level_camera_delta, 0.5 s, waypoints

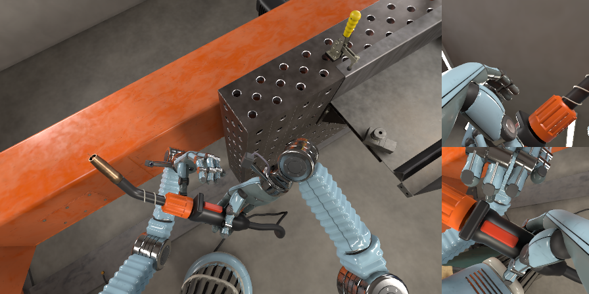R -41 623 26, -41 7 -91, -40 88 25, 21, tips 16 72 126, 24 113 127, 6 105 126, -11 113 122, -28 127 106. L -109 601 115, 10 -23 -97, -54 80 -25, 108, tips 16 -23 126, 25 -155 127, 7 -155 127, -11 -156 122, -28 -156 103. Camera 790, -7 94 35, 100 7 0

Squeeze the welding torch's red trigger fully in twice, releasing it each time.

R500498499501500500485t501513496i499481498m500498500r500498499l501496501 L503496469479485505494t500493501i500508500m500508500r500508500l500506503
